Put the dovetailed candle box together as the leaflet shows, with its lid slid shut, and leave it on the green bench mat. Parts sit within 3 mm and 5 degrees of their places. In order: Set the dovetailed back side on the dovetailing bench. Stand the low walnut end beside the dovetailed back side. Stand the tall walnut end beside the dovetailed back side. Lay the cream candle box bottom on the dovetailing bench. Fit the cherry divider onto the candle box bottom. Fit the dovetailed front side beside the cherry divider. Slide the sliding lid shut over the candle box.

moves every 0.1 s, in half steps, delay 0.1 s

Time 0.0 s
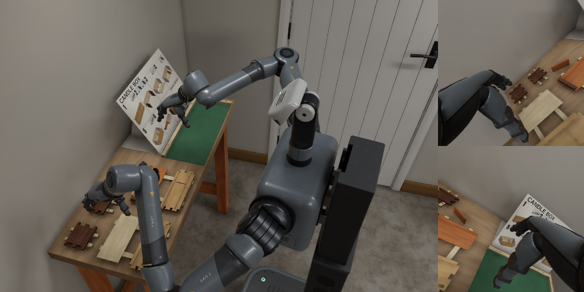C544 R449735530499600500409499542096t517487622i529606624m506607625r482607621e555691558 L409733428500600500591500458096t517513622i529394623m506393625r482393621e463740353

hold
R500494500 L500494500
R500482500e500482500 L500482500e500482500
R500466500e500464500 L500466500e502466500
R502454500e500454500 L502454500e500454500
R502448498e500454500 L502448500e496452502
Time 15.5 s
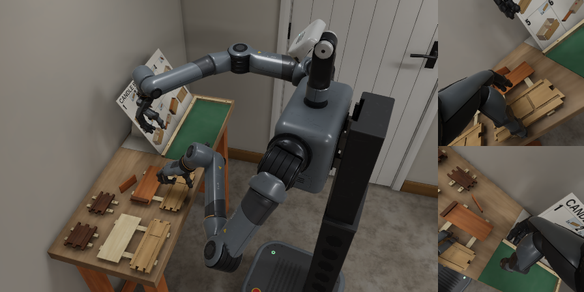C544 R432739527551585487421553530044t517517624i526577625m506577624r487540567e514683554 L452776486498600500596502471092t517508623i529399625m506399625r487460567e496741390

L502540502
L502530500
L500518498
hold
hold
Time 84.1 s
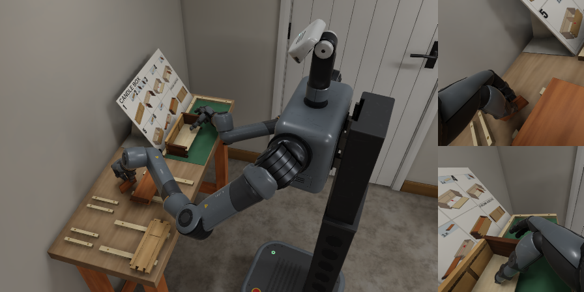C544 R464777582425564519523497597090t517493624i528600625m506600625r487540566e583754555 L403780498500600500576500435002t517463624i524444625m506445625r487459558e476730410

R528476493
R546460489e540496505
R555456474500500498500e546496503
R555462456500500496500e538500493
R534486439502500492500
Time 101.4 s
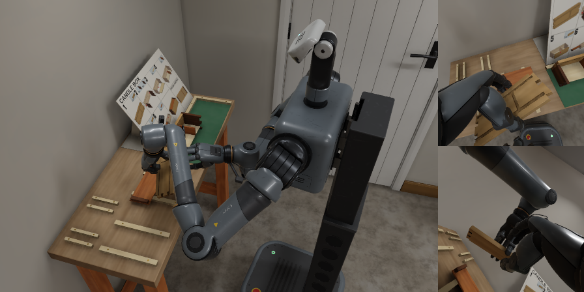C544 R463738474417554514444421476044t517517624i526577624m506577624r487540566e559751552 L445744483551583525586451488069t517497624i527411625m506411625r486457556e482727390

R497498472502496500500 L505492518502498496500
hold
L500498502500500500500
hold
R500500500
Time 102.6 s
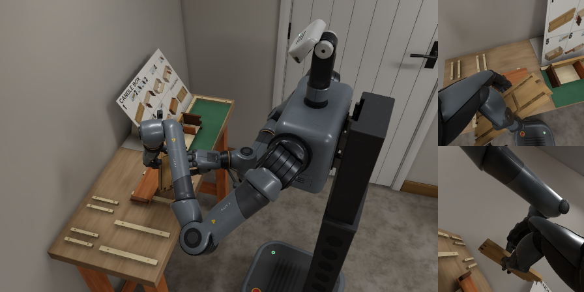C544 R460739469416553512446421473037t517521624i526574624m506573624r487540566e555751548 L446743486553581527585448488069t517497624i527411625m506411625r486457556e480727395

R460528507500498500500t500504500i500496500m500495500
R464524505t500505500i500496500m500495500
R472518505t500505500i500496500m500495500
R482512503t500505500i500497500m500495500
R492504500t500505500i500496500m500495500
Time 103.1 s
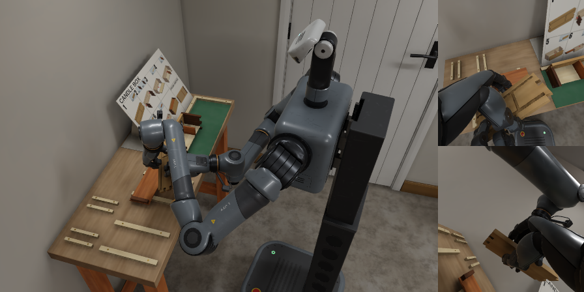C544 R451745471416553511446421472023t517527624i525568624m506565625r487540566e552750548 L446743486553581527585448488069t516497624i527411625m506410625r486457556e480727395

R498500500t500505500m500495500
Rt500505500i500496500m500495500
Rt500505500i500496500m500495500
Rt500505500m500500499
Rt500501499i500496500m500501499
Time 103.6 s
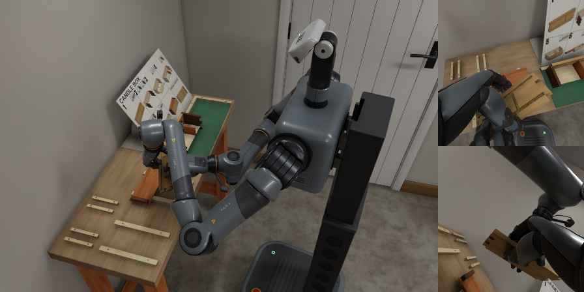C544 R450745471416553511446421472011t517534624i525562624m506559625r487540566e552750548 L446743486553581527585448488069t516497624i527411625m506410625r486457556e480727395

Ri500496500
Ri500498500
Rt501513496i500497498m500495498r500500499
Rt503525491i499492497m500490496r500500497
Rt504532485i499486494m500486493
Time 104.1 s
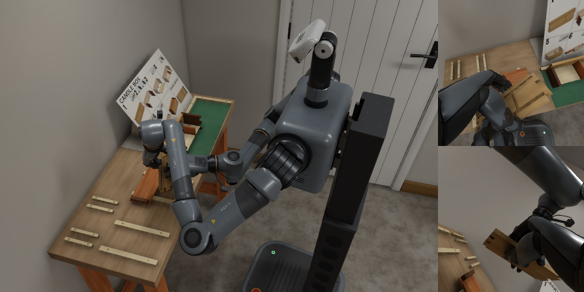C544 R450746471416553511446421472006t517538623i525560624m506560624r487540565e552750548 L446743486553580527585448489069t516497624i527411625m506411625r486457556e480727395

Rt504529487m500485493r500500497
Ri499485494r500500497
Rr500500497
Rr500500497
hold
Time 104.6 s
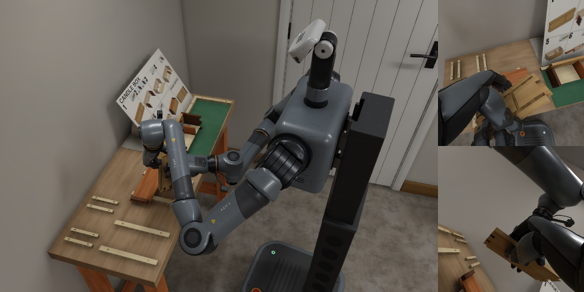C544 R450746471416553511446421472005t517539623i525560624m506560624r487540560e552750548 L446743486553580527585448489069t516497624i527411625m506411625r486457556e480727395

Rr500501498 Lt502481500i499510500m500510499
Lt499500500i500501500m500501500
Lt500501500i500499500m500499500
Rr500501498 Lt500501500i500498500m500498500
Lt500501500i500498500m500498500
Lt500502500i500497500m500498500
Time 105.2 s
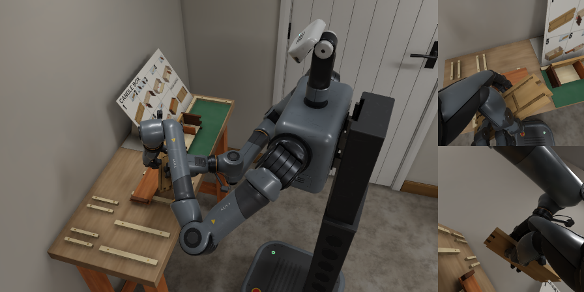C544 R450746471416553511446421472005t517539623i525560624m506560624r487542557e552750548 L446743486553580527585448488075t516500624i528408625m506408625r486457556e480727395

Lt501508500i501491500m500491500r500502504
Li501493500m500491500r500503506
Li500495500r500502507
Lr500501506
L496494498r500500504
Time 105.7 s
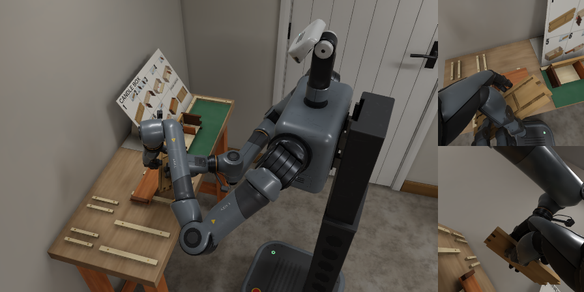C544 R450746471416554511446421472005t517538623i525560624m506559624r487542556e552750548 L446743486553581527585448488092t517507624i529399625m506399625r487460563e480727395

L490482494
L476464487502502500500r500500501e484468490
L459446479502506502500r500500501e474446485
L455452479502516506500
L468480487504528510500
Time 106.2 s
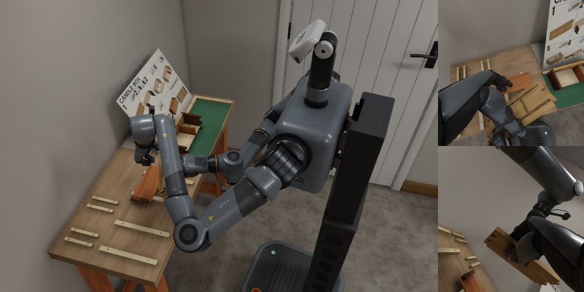C544 R450746471416554511446421472005t517538623i525560624m506559624r487542556e552750548 L439734483553581525585449485092t517508623i529399625m506399625r487460566e476721393

R502500504 L480504495506534512500
R504500510498502498500e502496510 L486514496506534514500
R509502522496504494500 L486516496506534514500
R513504534496506488500 L486516496506534514500
R515506548494510484500 L488518496506536512500
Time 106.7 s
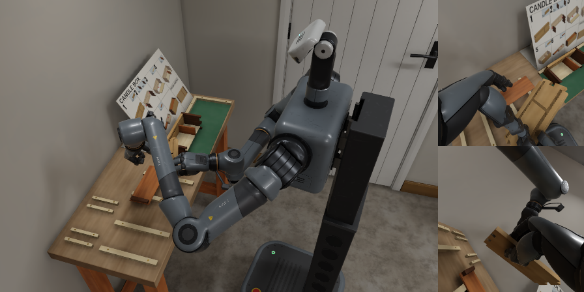C544 R452747475419558511441423476005t517538623i525560624m506559624r487542556e554750550 L433736480548587513580462453092t517508623i529399625m506399625r487460567e476719392

R518508560491512480500 L488518496506536512500
R522510565489512478500e535502525 L486516498506534514500e504512504
R522510567489514478500e533498527 L486516498506534514500e504516508
R520508567489514478500e531498523 L488516496506536514500
R520508565489514478500e533498523 L488516494506536514500
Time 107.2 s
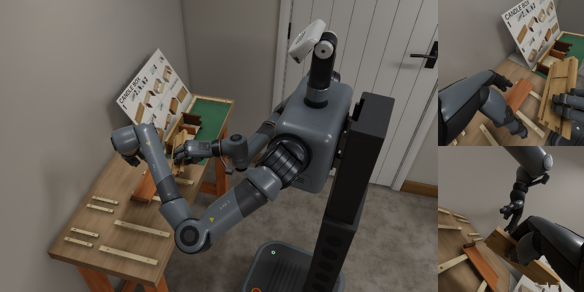C544 R458750493434574513425435491005t517538623i525560624m506559624r487542556e564750557 L429741479540592503563475426092t517508623i529399625m506399625r487460567e477722393

R522510565489514478500e531496523 L488516494506534512500
R522510567489514478500 L486516496506534512500
R520508567491514478500 L486516496506536514500
R520510567491514476500 L488516496506536514500
R520510567489512476500e523486525 L488518496506536514500
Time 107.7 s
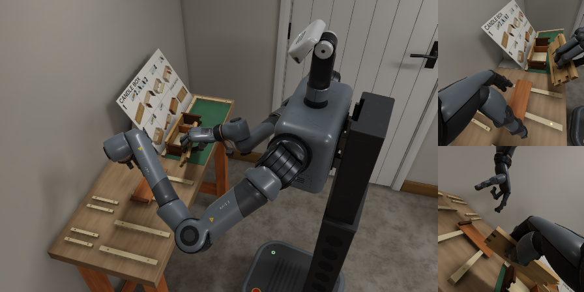C544 R464753512453587512413452507005t517538623i525560624m506559624r487542556e572749563 L424746478528596497537486408092t517508623i529399625m506399625r487460567e477722394

R520510567489512478500t503527488i499484494m500485492r500501500e523484527 L488518494506536514500
R520510569489514478500e521486523 L488516494506536514500
R520512567491514478500e519486519 L488516494506534512500
R514518566491514476500 L486516494506534512500
R508528564491512476500 L486518494506536514500
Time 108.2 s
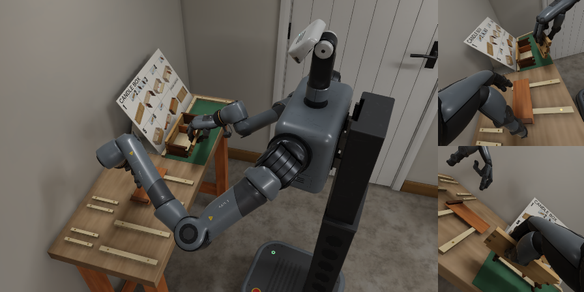C544 R469757528472596507407471521005t517538623i525560624m506559624r486543556e577745569 L421750476516599496509495401092t517508623i529399625m506399625r487460567e476723395

R502538558493510478500 L488518494506536514500
R493546550497508478500 L488518494506536514500
R487548540499506480500 L488532494506532512500
R485548530500504484500 L490558494504526510500
R487540520500504490500 L492564496502518506500
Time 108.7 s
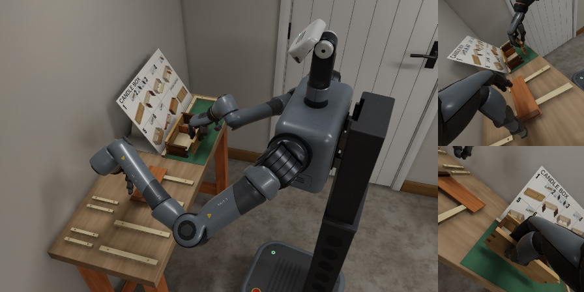C544 R468770543494600504405493529005t517538623i525560624m506559624r486543556e576743571 L416760475502600499475500403092t517508623i529399625m506399625r487460567e475724399

R490524510500502494500 L498548498502510504500
R494512504500500496500 L500528500
hold
R502500500502500500500
hold
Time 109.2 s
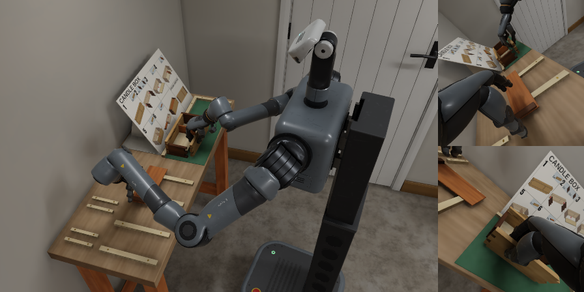C544 R467774544497600504405496530005t517538623i525560624m506559624r486543556e574743570 L416767475500600500470500405092t517508623i529399625m506399625r487460567e476726400

L500500498
hold
R500498500
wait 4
R500498500
hold
hold
hold
R494502500498498498500 L500508500t500494500i500505500m500505500
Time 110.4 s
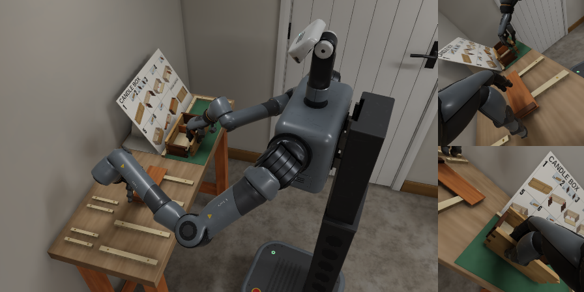C544 R467774544497600504405496530005t517538623i525560624m506559624r486543556e574743570 L416767475500600500470500404092t517508623i529399625m506399625r487460567e476726400

R486506502 L500520500t500488500i499510500m500511500
R484506502498498498500 L500536502t500488500i499510500m500511500
R486506502498498496500 L500548502500498500500t500490500i499509500m500512500
R492504502500498498500 L502550500t500489500i499510500m500512500
L502542500t500488500i499509500m500512500
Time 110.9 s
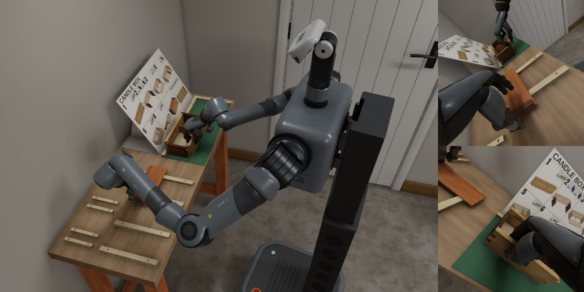C544 R464776545500600502404499528005t517538623i525560624m506559624r486543556e571743570 L416776475500600500471500404063t517493624i527412625m506413625r487460567e478729401

L500530500t500490500i499509500m500505500
L500520498t500498500i500504500m500505500
L500510500t500498500i500505500
L500504500t500498499i500503499m500503499
L500504500498500500500t501487498i499508499m500507498r500500498
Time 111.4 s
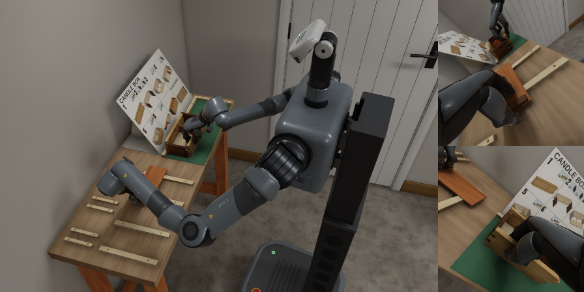C544 R464775545499600502404498528005t517538623i525560624m506559624r486543556e571743570 L416782475500600500471500404043t517483624i526423625m506424625r487460567e478730402

L500504498t501479495i499513497m500511497r500500497
Lt500503501i500501500m500499501r500500501
Lt499510502r500500502
Lt499513502i501492502
Lt500505500i501493501m500496501
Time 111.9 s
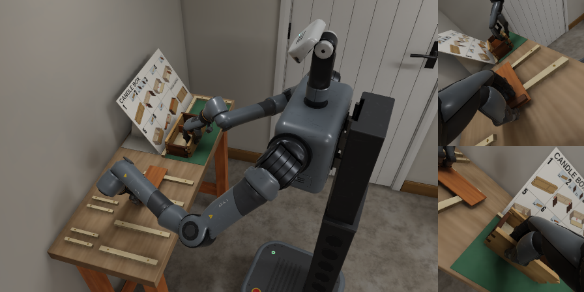C544 R464776545499600502404499528005t517538623i525560624m506559624r486543556e571743570 L416782475500600500471500404032t517478623i526429624m506428624r487460566e478730402

Lt500495500i500500501m500502501
R498500502500500502500 L500502502t500492500i500504500m500505500
R494500502 L500500500i500505500m500505500
R492500502502500502500t504526488i499484493m500484491 Lt500495500i499506500m500506500
R492500500 Lt500495500i499506500m500505500
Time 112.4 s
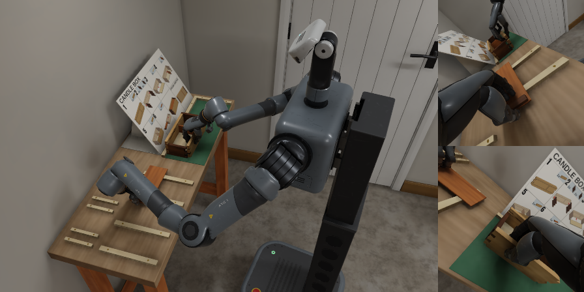C544 R463776545498600502404497528005t517538623i525560624m506559624r486543556e571743570 L416782475500600500471500404028t517475624i526430625m506431625r487460567e478730402

R494500500 L500500500i499506500m500505500
Lt500496500i499506500m500506500
R496500502 Lt500495500i499506500m500505500
R494500502 Lt500495500i499507500m500506500
R496500502 Lt500500499i499507500m500506500
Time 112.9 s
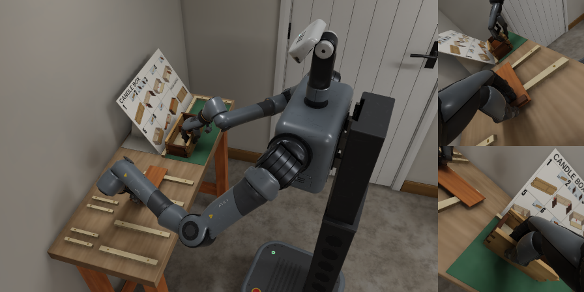C544 R462776545498600503404497528005t517538623i525559624m506559624r486543556e570743570 L416782475500600500471500404015t517470624i525438625m506439625r487460567e478730402

R496500502 Li499507499m500506499
R496500502 Lt501492498i500505498m500503498
R496500502e496494506 Lt502477493i499508496m500506496r500500498
R498500502 Lt504466487i499512494m500510494r500500497
R500500504 Lt505465485i499516493m500514492r500500497
